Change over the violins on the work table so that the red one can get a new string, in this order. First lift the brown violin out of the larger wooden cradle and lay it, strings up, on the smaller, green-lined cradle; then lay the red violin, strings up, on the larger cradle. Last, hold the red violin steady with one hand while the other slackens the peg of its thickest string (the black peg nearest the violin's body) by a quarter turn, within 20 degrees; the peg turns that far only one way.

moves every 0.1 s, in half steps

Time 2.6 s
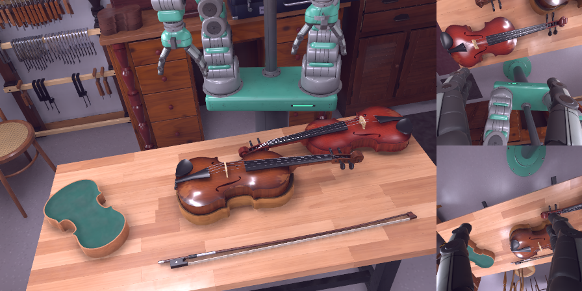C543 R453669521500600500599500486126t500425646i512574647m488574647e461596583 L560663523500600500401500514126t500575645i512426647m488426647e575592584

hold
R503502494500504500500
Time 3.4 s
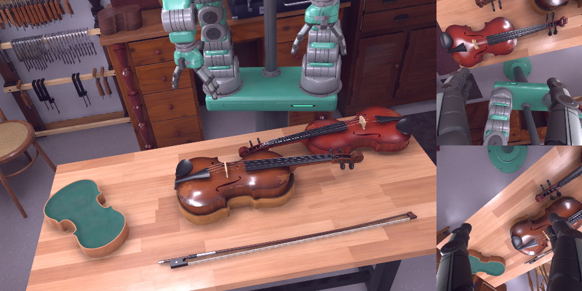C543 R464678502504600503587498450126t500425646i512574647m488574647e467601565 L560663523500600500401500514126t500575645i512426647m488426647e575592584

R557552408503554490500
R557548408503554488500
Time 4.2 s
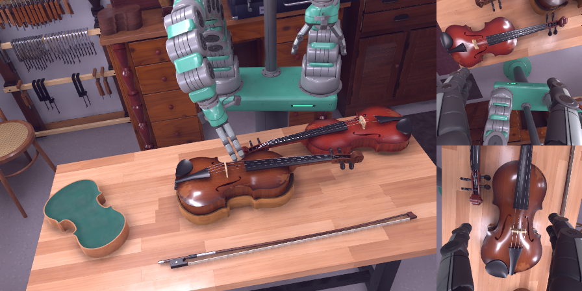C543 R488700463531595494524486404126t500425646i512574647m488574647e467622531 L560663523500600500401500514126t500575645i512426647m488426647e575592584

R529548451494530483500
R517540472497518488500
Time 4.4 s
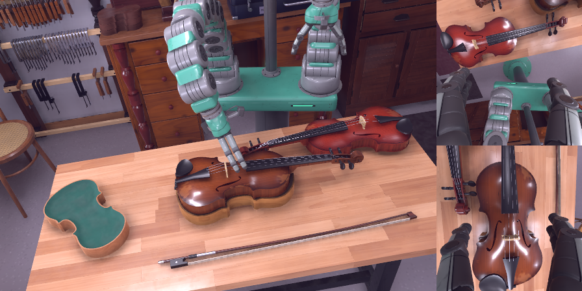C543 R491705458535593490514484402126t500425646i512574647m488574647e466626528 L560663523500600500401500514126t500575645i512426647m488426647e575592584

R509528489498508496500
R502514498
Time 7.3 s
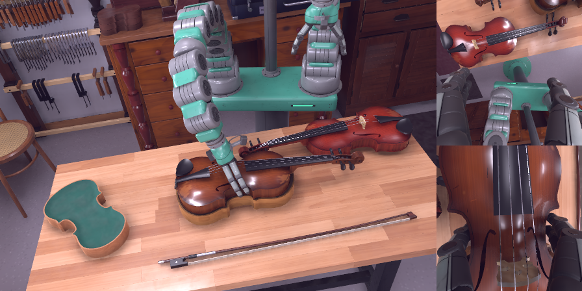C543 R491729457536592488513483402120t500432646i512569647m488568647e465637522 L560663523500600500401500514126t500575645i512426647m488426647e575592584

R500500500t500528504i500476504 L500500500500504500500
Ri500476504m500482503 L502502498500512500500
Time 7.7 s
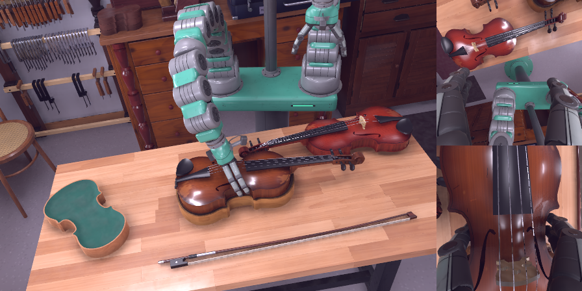C543 R491729457536592489513483402119t500432647i512568647m488566647e465637522 L561663523500600500403500523126t500575645i512426647m488426647e576592584

R500476500 L513516493500556500500
R498462498 L515518490500570500500
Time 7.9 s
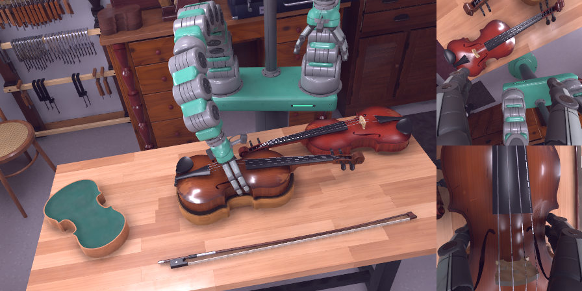C543 R492727457536592489513483402119t500431647i512568647m488566647e465636523 L562665522500600500409500542126t500575645i512426647m488426647e579593582

R490450497500502500500 L517520488498578500500
R473450495500506500500 L517522488498580500500
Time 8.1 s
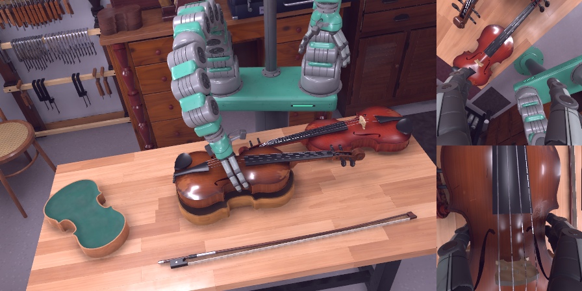C543 R491722456536593488512483402119t500431647i512568647m488566647e465634524 L564667521500600500426500567126t500575645i512426647m488426647e584594580

R455460493500510500500 L519522490500580500500
R432476487500516500500 L519522490500580498500e546518477
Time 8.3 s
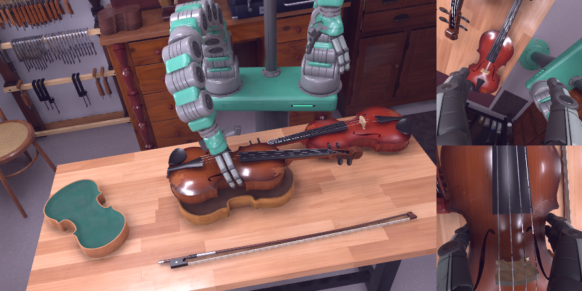C543 R486717456536593487509483402119t500431647i512568647m488566647e462632525 L566670520499600500450500586126t500575645i512426647m488426647e589595578

R416488485500520500500 L517524490500580498500
R406496484500522500500 L517524490500580500500
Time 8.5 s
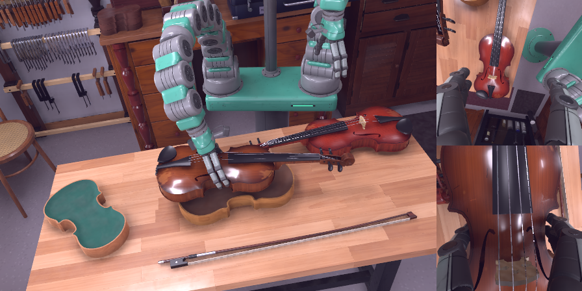C543 R477716454535593484501483401119t500431647i512568647m488566647e457632525 L568672518500600500478500598126t500575645i512426647m488426647e594598576

R402500482500522500500 L519524490500580500500
R397500481500522500500 L517526490500580500500
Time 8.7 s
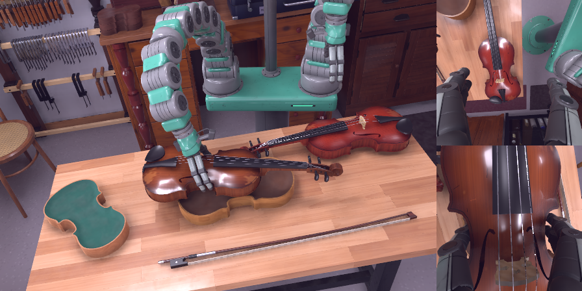C543 R466716452533593482493483402119t500431647i512568647m488566647e451634525 L570675517500600500509500600126t500575645i512426647m488426647e599600573

R397500481498524500500 L517528488500580498500
R400502482500522500500 L517528488500580498500
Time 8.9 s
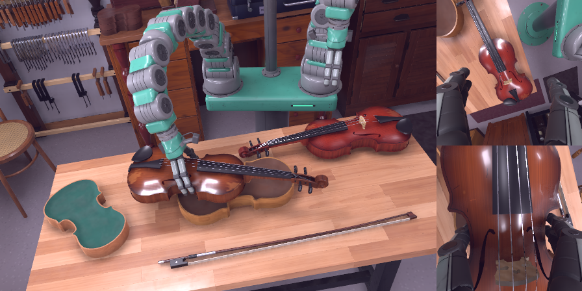C543 R454717450532592478484483403119t500431647i512568647m488566647e445635525 L572678516500600500539500592126t500575645i512426647m488426647e603603571

R400500482500522500500 L517528488500580500500
R400498482498524502500 L519530490500580500500e542538476
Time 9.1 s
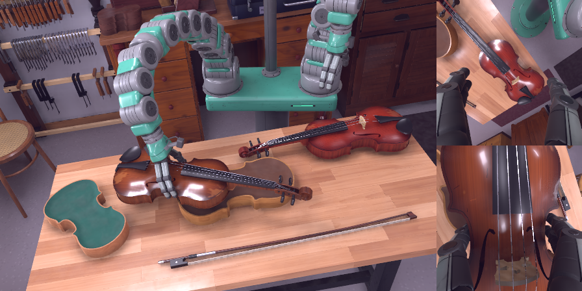C543 R443717448530592476476483404119t500431647i512568647m488566647e439638524 L574681515500600500565500576126t500575645i512426647m488426647e607607568

R400502482498524502500 L519530490500580500500
R400504482498522502500 L517530490500580500500
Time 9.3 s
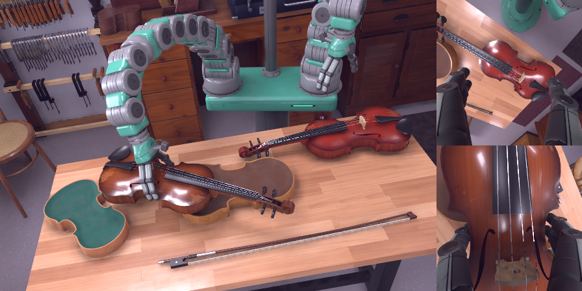C543 R432717446527593473468483407119t500431647i512568647m488566647e433640523 L576685514500600500585500553126t500575645i512426647m488426647e611611565

R397500481496524502500 L517532488498580500500e519524488
R402500482496524502500 L517534488498580500500
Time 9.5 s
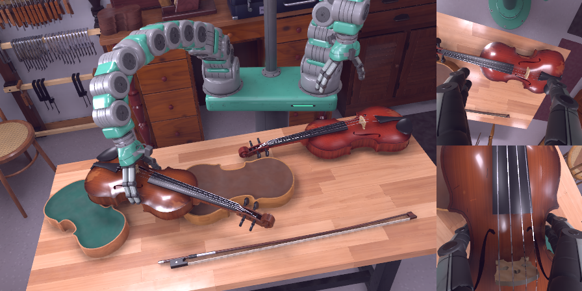C543 R421718443524592470459482410119t500431647i512568647m488566647e428644522 L578688512499600500597501525126t500575645i512426647m488426647e614614564

R402500482496522502500 L517536490500580498500e517526488
R402502482496522502500 L517536490500580498500e513524489
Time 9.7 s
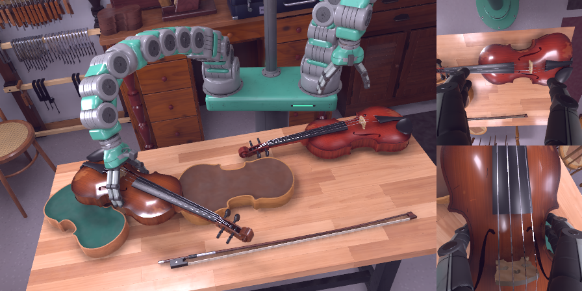C543 R410718441521592468452481414119t500431647i512568647m488566647e423648520 L580692511500600500600500495126t500575645i512426647m488426647e616617563

R399498480494524505500 L519536490500580500500e517528488
R401504480494524505500 L517536490500580500500e513524491
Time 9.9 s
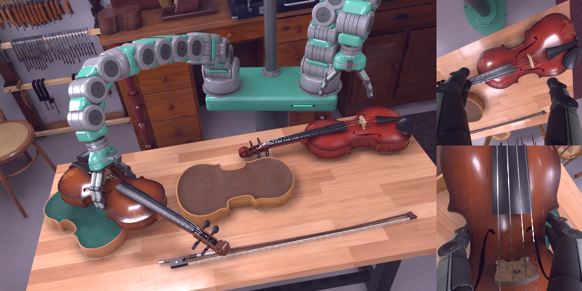C543 R398718439516592464445478419119t500431647i512568647m488566647e419653519 L582696510500600500594500465126t500575645i512426647m488426647e618621561

R406500484496522502500e450550485 L517538488500580500500e507518493
R416502485496520502500e446554486 L519538488500580500500e507516493
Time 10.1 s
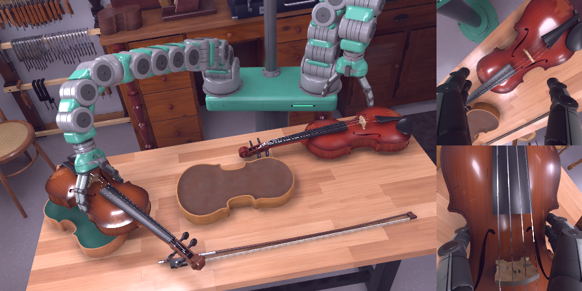C543 R387718437512592462438477425119t500431647i512568647m488566647e413659517 L583701509500600500579500438126t500575645i512426647m488426647e619623560

R432498487496516502500e451552491 L519538490498580500500e506514495
R457500490496510500500e463544494 L517540490498578500500e506514495
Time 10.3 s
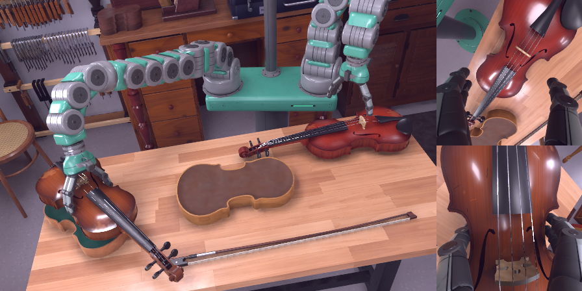C543 R380718436509591461434476429119t500431647i512568647m488566647e408665515 L586705508500600500557500418126t500575645i512426647m488426647e620624560

R473500495498506500500e474532499 L515542492500568500500e503514492
Re490512499 L511542493500554500500e505520489
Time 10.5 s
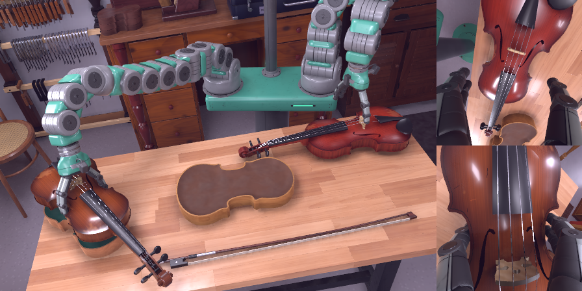C543 R377719435508591460432475431119t500431647i512568647m488566647e405670515 L587710507500600500533500406126t500575645i512426647m488426647e620626559

L508538495500538500500e507520491
R500498500 L504526498498520500500e502510496
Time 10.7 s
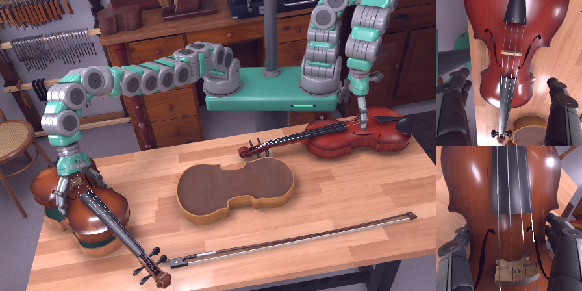C543 R377719435508591460432475431119t500431647i512568647m488566647e404670514 L588714506500600501518501402126t500575645i512426647m488426647e621628557

L502516500e498502500
L500508500500502500500
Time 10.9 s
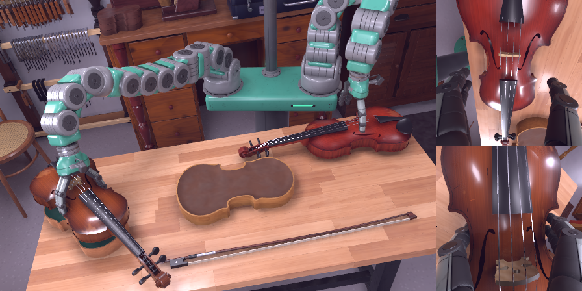C543 R376719435508591460432475431119t500431647i512568647m488566647e404671515 L588716506500600500515500401126t500575645i512426647m488426647e621629557

hold
hold
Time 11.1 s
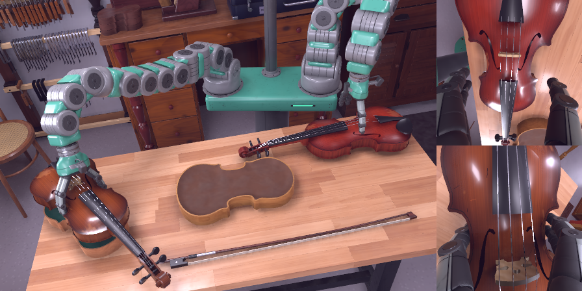C543 R376719435508591460432475431119t500431647i512568647m488566647e404671514 L588716506500600500514500401126t500575645i512426647m488426647e621629557

hold
hold
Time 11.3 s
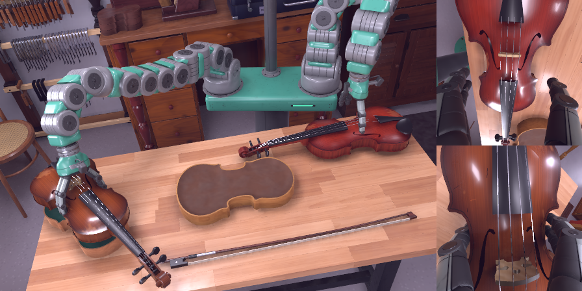C543 R376719435508591460432475431119t500431647i512568647m488566647e404671514 L588716506500600500514500401126t500575645i512426647m488426647e621629557

Re504504498
R500496500e500512496
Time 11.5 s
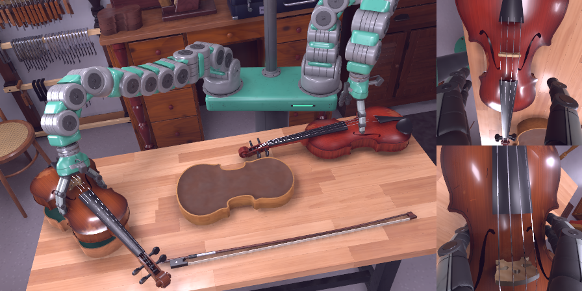C543 R376719435508591460432475431119t500431647i512568647m488566647e404671514 L588716506500600500514500401126t500575645i512426647m488426647e621629557

Re496520496
R498502500500500498500e492516499
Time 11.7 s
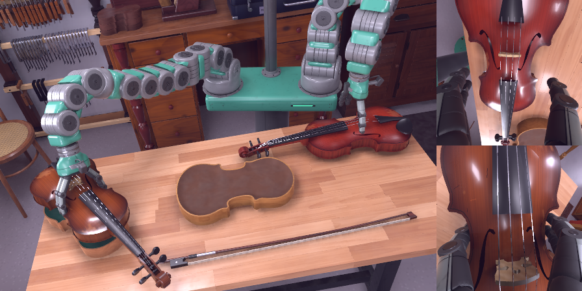C543 R376719435508591460432475431119t500431647i512568647m488566647e404673514 L588716506500600500514500401126t500575645i512426647m488426647e621629557

R498504500e488504503
R498514502502498496500e485490510
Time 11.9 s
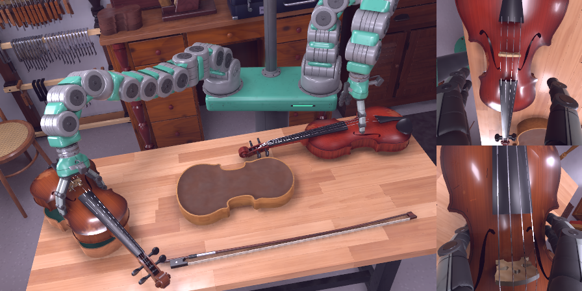C543 R376720435508591459432475431119t500431647i512568647m488566647e402674514 L588716506500600500514500401126t500575645i512426647m488426647e621629557

R502524504504498496500e483494510
R498528504504498496500e482514504
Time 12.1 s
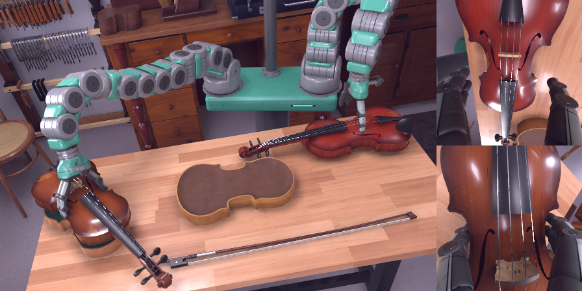C543 R376722435510591461432477430119t500431647i512568647m488566647e401673515 L588716506500600500514500401126t500575645i512426647m488426647e621629557

R498526500t500527503i500476504m500484503
R498518498500500498500
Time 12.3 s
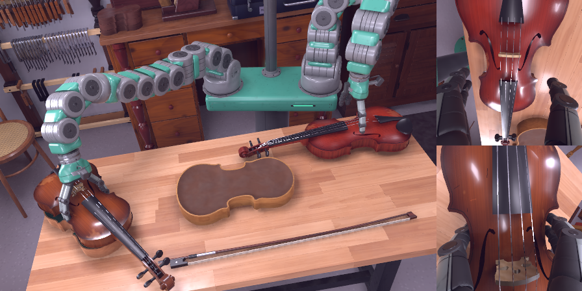C543 R376726435511592462433479429119t500431647i512568647m488566647e400676515 L589716506500600500515500401126t500575645i512426647m488426647e621629557

R498510498500500498500
R500504500e500488504
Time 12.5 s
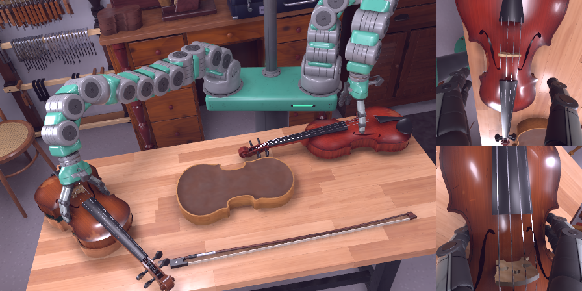C543 R376727435512591461432479429119t500431646i512568647m488566647e399677515 L588716506500600500514500401126t500575645i512426647m488426647e621629557

hold
R500502500
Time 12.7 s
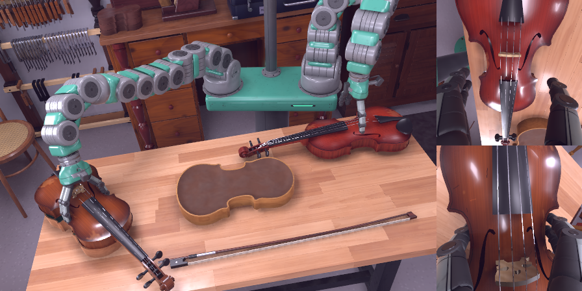C543 R376727435512591461432479429119t500431646i512568647m488566647e399676515 L588716506500600500514500401126t500575645i512426647m488426647e621629557

hold
hold
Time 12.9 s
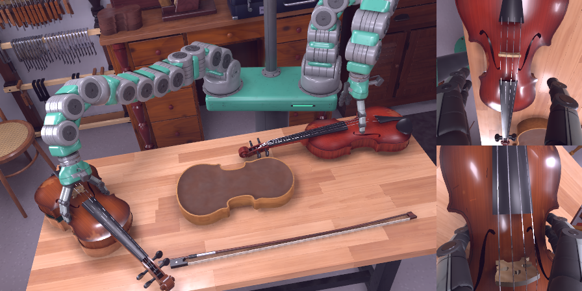C543 R376727435512592462432479429119t500431646i512568647m488566647e399677515 L589716506500600500514500401126t500575645i512426647m488426647e621629557

hold
hold
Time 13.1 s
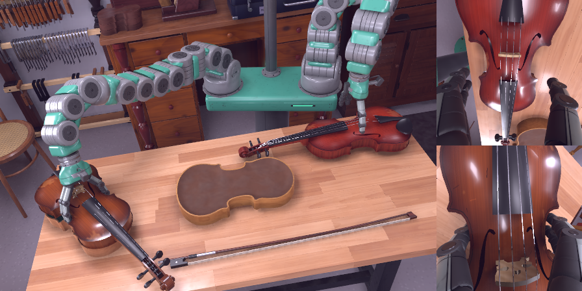C543 R376727435512592462432480429119t500431646i512568647m488566647e399677515 L589716506500600500514500401126t500575645i512426647m488426647e621629557

hold
hold
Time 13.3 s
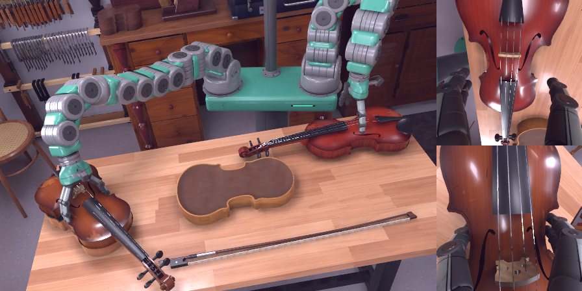C543 R376727435513592462432480429119t500431646i512568647m488566647e399677515 L589716506500600500514500401126t500575645i512426647m488426647e621629557

hold
hold
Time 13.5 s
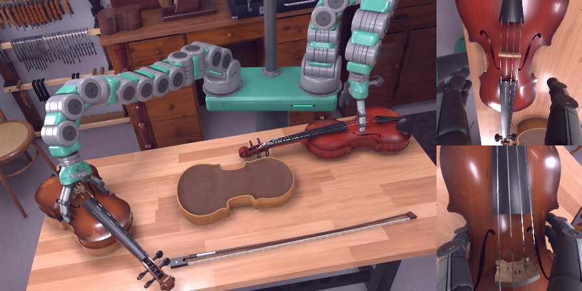C543 R376727435513592462432480429119t500431646i512568647m488566647e399677515 L589716506500600500514500401126t500575645i512426647m488426647e621629557

hold
hold
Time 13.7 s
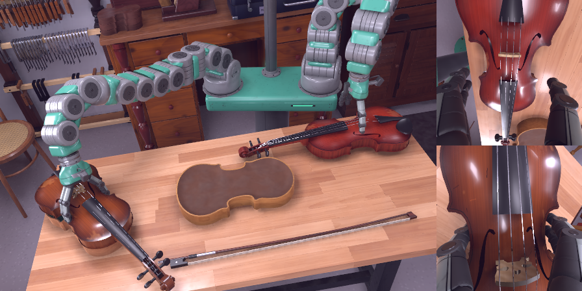C543 R376727435513592462432480429119t500431646i512568647m488566647e399677515 L589716506500600500514500401126t500575645i512426647m488426647e621629557

hold
hold
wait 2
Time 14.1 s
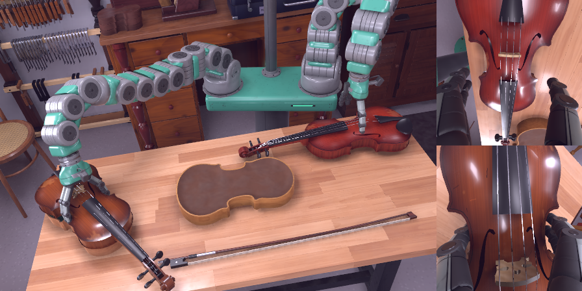C543 R376728435513592462432480429119t500431646i512568647m488566647e399677515 L589716506500600500514500401126t500575645i512426647m488426647e621629557

Rt500526504i500477504m500486503
R498502498t500513503i500489503m500493502
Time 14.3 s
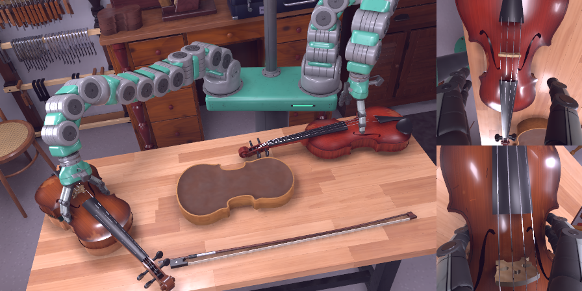C543 R376728435513592462432480429119t500431646i512568647m488566647e399677515 L589716506500600500514500401126t500575645i512426647m488426647e621629557

Rt500499500i500500501m500500501
Ri500501500m500501500
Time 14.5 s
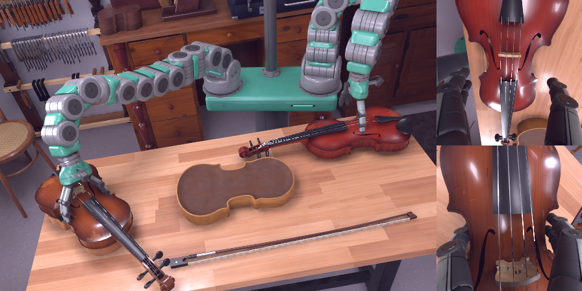C543 R376728435513592462432480429122t500430646i512570647m488568647e399677515 L588716506500600500514500401126t500575645i512426647m488426647e621629557

R500502496t500499500i500501500m500501500
R500500496t500499500i500501500m500501500
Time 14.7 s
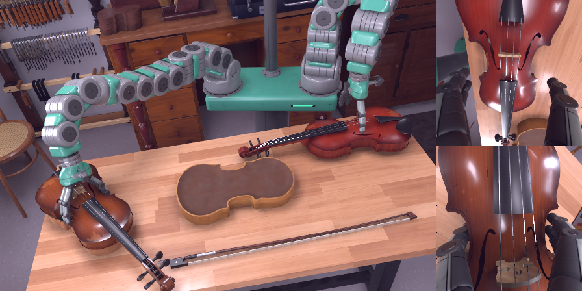C543 R376728435513592462432480429125t500428646i512571647m488569647e399677515 L588716506500600500514500401126t500575645i512426647m488426647e621629557

Rt500498501i500502501m500502501
Rt500497501m500503501
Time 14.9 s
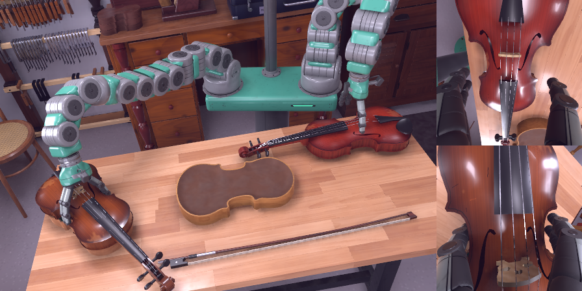C543 R376728435512592462432480429126t500426646i512572647m488571647e399677515 L589716506500600500514500401126t500575645i512426647m488426647e621629557

hold
Rt500499500
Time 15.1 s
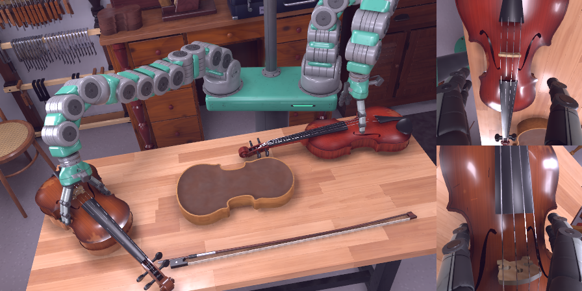C543 R376728435512592462432479429126t500423645i512573648m488573647e399676515 L589716506500600500514500401126t500575645i512426647m488426647e621629557

Rm500499500
R500496500t500502501 L500506500
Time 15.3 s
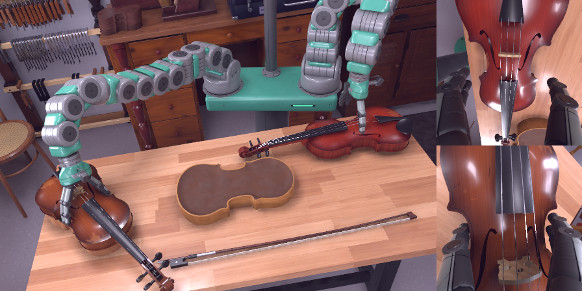C543 R376728435512592462432479429126t500424645i512573648m488573647e399676515 L588717506500600500514500401126t500575645i512426647m488426647e621629557

R500490500498500500500 L500514502
R502476504t500502501 L500528502
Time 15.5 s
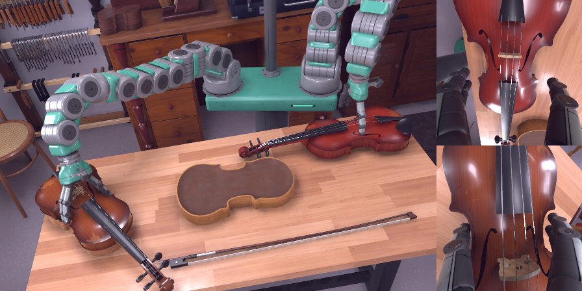C543 R376726435512591461432479429126t500424646i512573648m488572647e399675515 L588719506500600500514500401126t500575645i512426647m488426647e621629557

R505462508496500502500 L500542502
R509454511m500501500 L500552502
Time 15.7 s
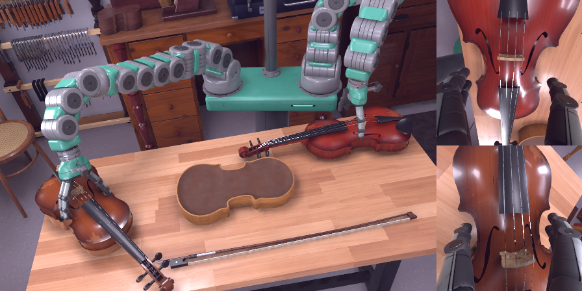C543 R377721436511591460433477430126t500426646i512573648m488572647e401669517 L589724506500600500514500401126t500575645i512426647m488426647e621631556

R512438519496500502500t500500499i500501499m500502499 L500554500
R515442525 L500550502
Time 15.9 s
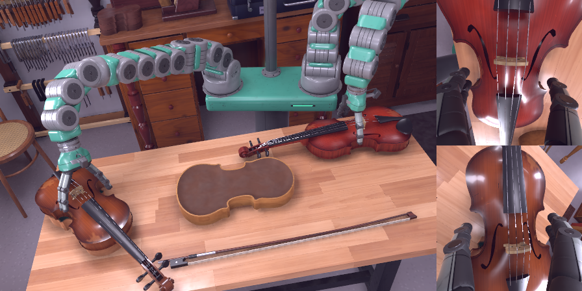C543 R379715438511590459433476430126t500426646i512573647m488573647e403661520 L589730506500600501514501401126t500575645i512426647m488426647e621634554

R515438527t500499499 L500542502
R512456523 L500530498
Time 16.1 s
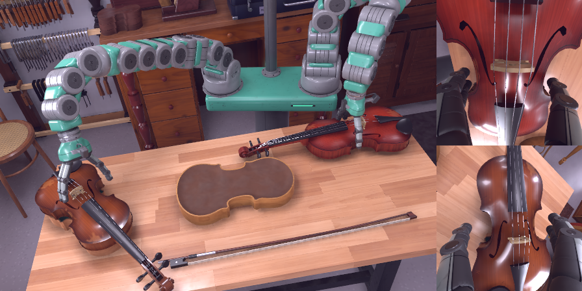C543 R380709441511590458433476430126t500425646i512573647m488573647e405654523 L588734506500600500514500401126t500575645i512426647m488426647e621636553

R508466515 L502520500
R503482508 L500510500
